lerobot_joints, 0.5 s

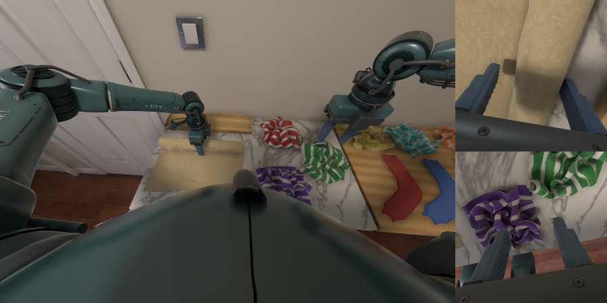R joints 122 56 -124 115 -76 77 -128, 407 -257 1052, -1 0 -100, 0 -100 0, 49. L joints 85 32 -111 90 -96 65 -29, 482 151 873, 3 -1 -100, 100 2 3, 70. Torso joints 458. Base. Head 6 54. Camera 102 7 1376, 58 6 -81, 10 -100 0
{"right_j1.pos": 122.3, "right_j2.pos": 56.2, "right_j3.pos": -124.3, "right_j4.pos": 115.2, "right_j5.pos": -76.3, "right_j6.pos": 77.2, "right_j7.pos": -127.8, "right_grip.pos": 45, "left_j1.pos": 85.2, "left_j2.pos": 32.5, "left_j3.pos": -111.2, "left_j4.pos": 90.4, "left_j5.pos": -95.9, "left_j6.pos": 64.7, "left_j7.pos": -28.7, "left_grip.pos": 64, "t1.pos": 458.2, "forward.pos": 0.0, "left.pos": 0.0, "turn_left.pos": 0.0, "pan.pos": 5.6, "tilt.pos": 54.5}

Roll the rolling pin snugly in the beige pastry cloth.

{"right_j1.pos": 122.3, "right_j2.pos": 56.2, "right_j3.pos": -124.3, "right_j4.pos": 115.1, "right_j5.pos": -76.3, "right_j6.pos": 77.2, "right_j7.pos": -127.9, "right_grip.pos": 45, "left_j1.pos": 81.5, "left_j2.pos": 24.1, "left_j3.pos": -107.2, "left_j4.pos": 68.8, "left_j5.pos": -76.7, "left_j6.pos": 80.2, "left_j7.pos": -46.5, "left_grip.pos": 64, "t1.pos": 458.2, "forward.pos": 0.2, "left.pos": 0.0, "turn_left.pos": 0.0, "pan.pos": 5.7, "tilt.pos": 54.4}
